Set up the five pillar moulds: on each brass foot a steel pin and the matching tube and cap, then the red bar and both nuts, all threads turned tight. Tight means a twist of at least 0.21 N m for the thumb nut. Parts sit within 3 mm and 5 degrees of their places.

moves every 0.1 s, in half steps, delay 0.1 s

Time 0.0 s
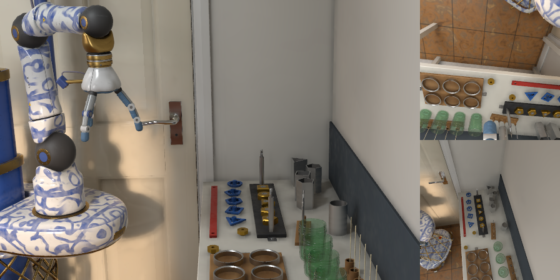C515 R434592636500600500539500592142t500418647i571541647m429541647e378538694

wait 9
R502498501
R508490506t500506500i495497500m505497500
R517484510t500512500i490494500m510494500
R529490518t500511500i490494500m510494500
R538498522t500509499i491495499m509495499
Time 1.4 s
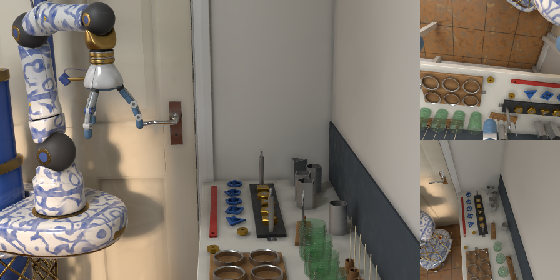C515 R436590637500600500539500592135t500425647i565538647m435538647e379538694

R533508519t500506500i491495500m509495500
R522514514t500505500i490495500m510495500
R510510507t500506500i490494500m510494500
R504504502t500507500i490494500m510494500
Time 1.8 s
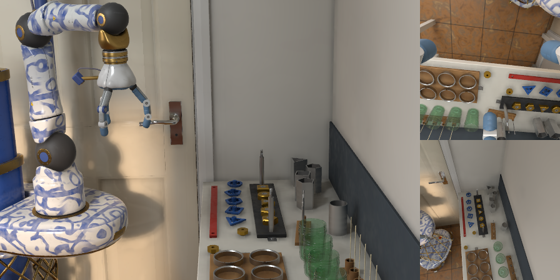C515 R442591641500600500539500592110t500435647i553531647m447531647e381538693

Rt500508500i490494500m510494500
Rt500508500i490494499m510494499
Rt500508500i490494494m510494494
Rt500508500i490494490m510494490 B502499502
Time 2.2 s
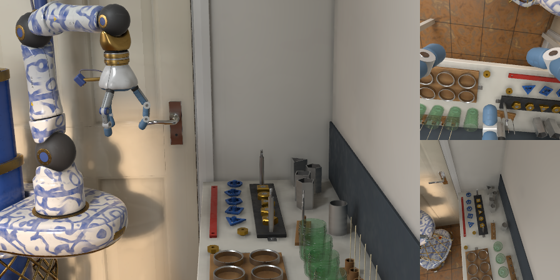C515 R443592641500600500539500592085t500444647i541524647m459524647e381538693

Rt500508500i489494488m511494488 B507497507
Rt500511495i490494491m510494491 B515493515
Rt500512491i490494495m510494495 B523489523
Rt500512488i491495498m509495498 B530486530
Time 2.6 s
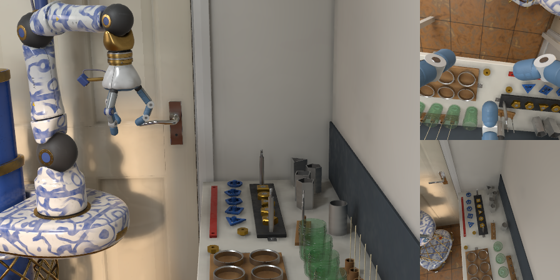C515 R446592640500600500537500593056t500455646i527516634m473516634e384538691

Rt500512491i490494500m510494500 B536484537
Rt500509494i496498500m504498500 B541482542
Rt500507498i496498500m504498500 B545480545
Rt500505500i497498500m503498500 B546480546
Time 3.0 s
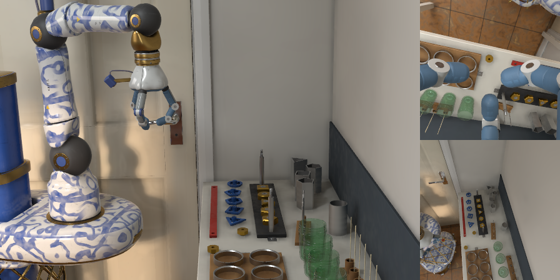C515 R464592636500600500527500596030t500471633i517510633m483510633e396538680

Rt500505500 B547480547
Rt500506500 B545480546
Rt500506500 B543481543
Rt500505500 B538483538
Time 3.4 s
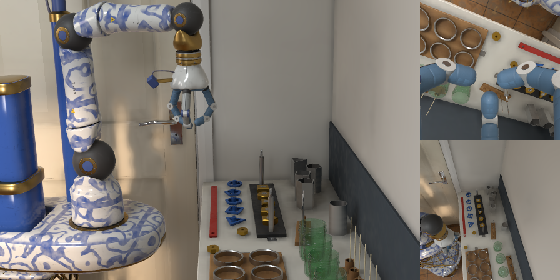C515 R489592634500600500513500599021t500478633i514508633m486508633e415538667

Rt500501499i498499499m502499499 B533485533
Rt500502498i496498497m504498497 B526488527
Rt500501499i499500499m501500499 B519491520
Rt500503499i498499498m502499498 B511495511
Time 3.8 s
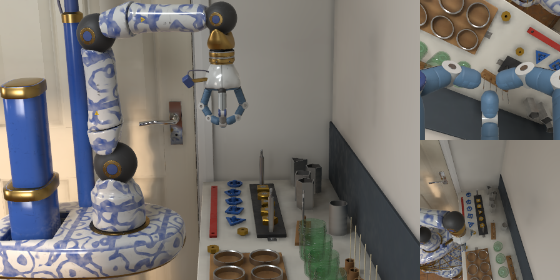C515 R506592634500600500502500600016t500482632i513507632m487507632e429538659

Rt500504499i496498498m504498498
Rt500501501i502501502m498501502
hold
hold
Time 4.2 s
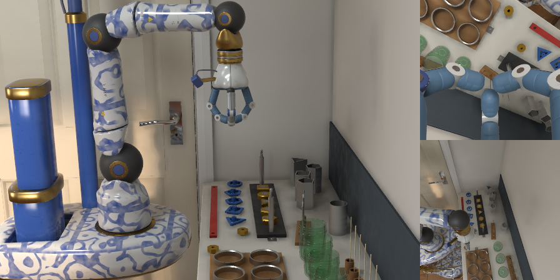C515 R509592634500600500500500600010t500485631i510506630m490506630e432538658

R502480501
R506458507500498500500
R527450528500494500500
R552454550500488500500
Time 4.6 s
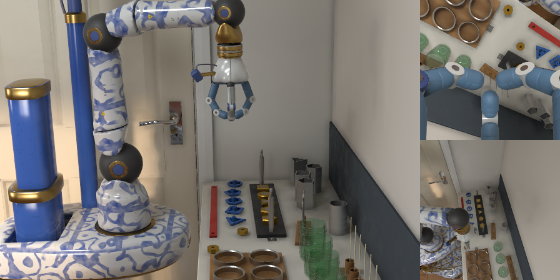C515 R510587635500600500500500600015t500484632i514508633m486508633e433538658

R575474571500484500500
R590498587500482500500
R596518594500478500500
R594532593501476498500
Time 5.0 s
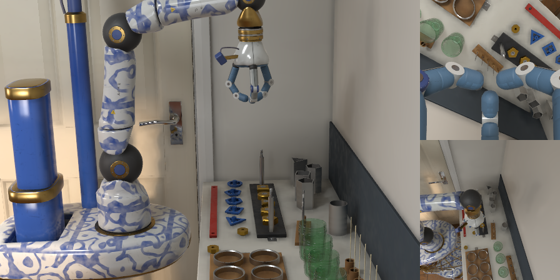C515 R525581649499600499489501599015t500484632i514508633m486508633e447538660

R588550586503476497500
R582568581503474499500
R575586573501472498500
R564600562502474496500
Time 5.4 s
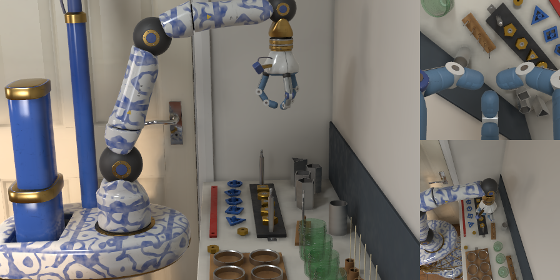C515 R544592669499600500470500595015t500484632i514508633m486508633e464542664

R549612551502474496500
R541622540501476498500
R531628529501478498500
R520630520501480498500
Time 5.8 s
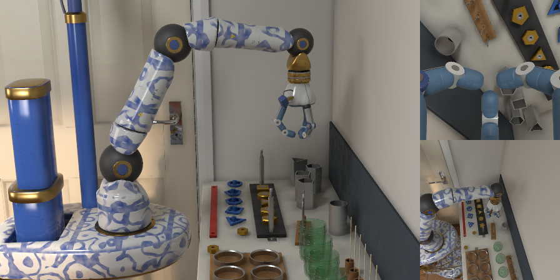C515 R556616680499600500452500588015t500484632i514508633m486508633e476547668

R512622512501482498500
R506606507499486497500
R501582503499492497500
R499554502501496498500
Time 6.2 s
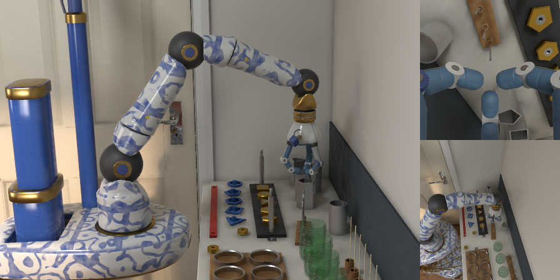C515 R559643684500600500441500581015t500484632i514508633m486508633e484552670

R500528500
R501508498
hold
hold
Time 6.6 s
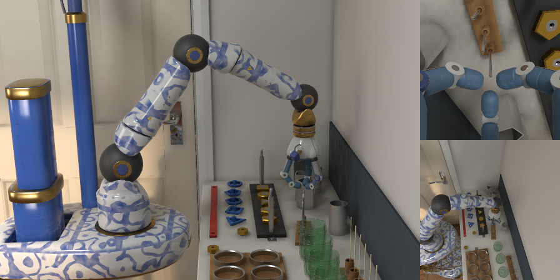C515 R559650684500600500440500580015t500484632i514508633m486508633e486553670

R500514500
R498528499t500503500i497498500m503498500
R499532497t500505500i495497500m505497500e510508507
R501530498e509508509
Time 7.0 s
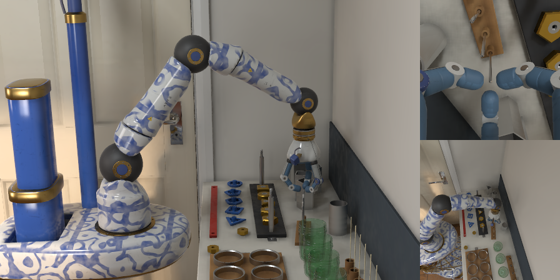C515 R559653684500600500440500580014t500485632i513508633m487508633e487554670

R500520500t500504500i495497499m505497499
Rt500504500i495497499m505497499
Rt500504500i495497500m505497500
Rt500501500i499500500m501500500
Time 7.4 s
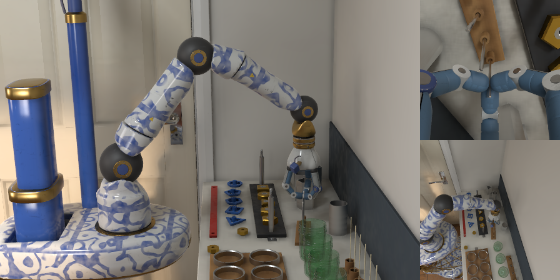C515 R559658683500600500440500580002t500491632i507504633m493504633e488555671

Rt500501498i497499497m503499497
Rt500503496i495497494m505497494
Rt500505496i493496494m507496494
R500500500
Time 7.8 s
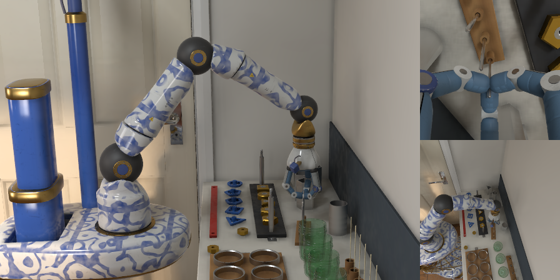C515 R559658683500600500440500580000t500491632i507504632m493503632e488555671

R500496500t500504498
R500480500
R498460504
R493440516502502501500
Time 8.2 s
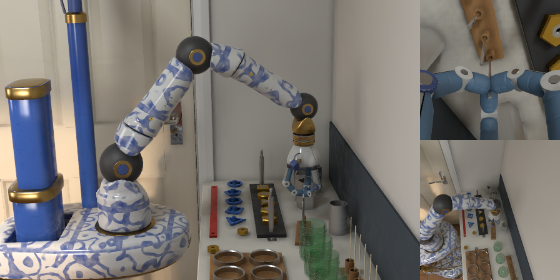C515 R559655683501600500440500580000t500492631i507504632m493503632e488555671

R488428536500504500500
R476436568500504500500
R464452598499506502500
R460470613497510501500
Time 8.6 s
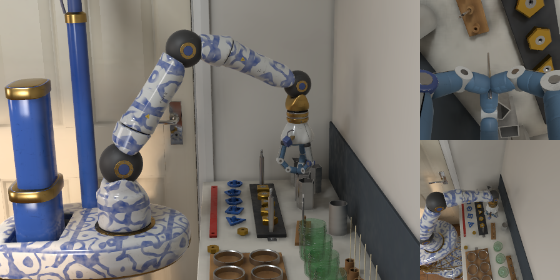C515 R554641695501600500442500582000t500492631i507504632m493503632e481551672

R460484618497510501500m508498495
R459492620499510502500
R456498621499510502500
R456504621499508502500
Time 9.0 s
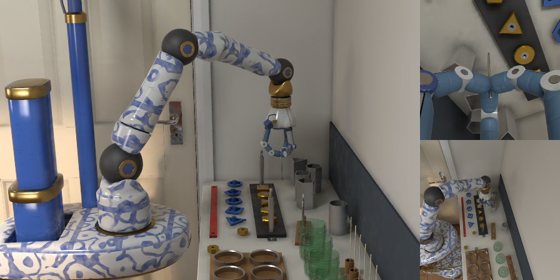C515 R545637721500600498449502586000t500492631i507504632m493503632e478551681

R459512615499508502500e500522559
R465524603500506500500
R471534583500504500500
R482538549
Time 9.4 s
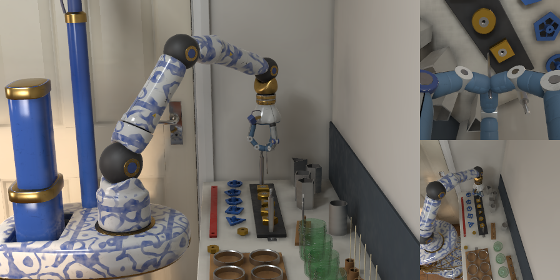C515 R536641745499600497453503588000t500492631i507504632m493503632e478555694

R493538521502502501500
R498522505
Rt500503499i492496495m509499495
hold
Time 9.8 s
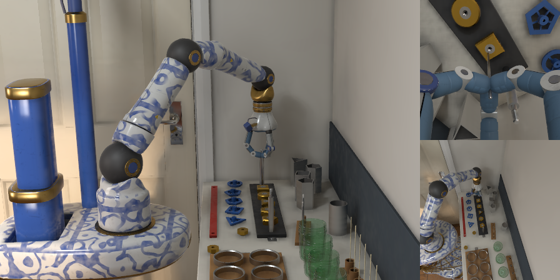C515 R534648750499600497455502589000t500492631i507504632m493503632e480559698

hold
R503504499504500502500
R503508497508500501500
R502514496508500501500
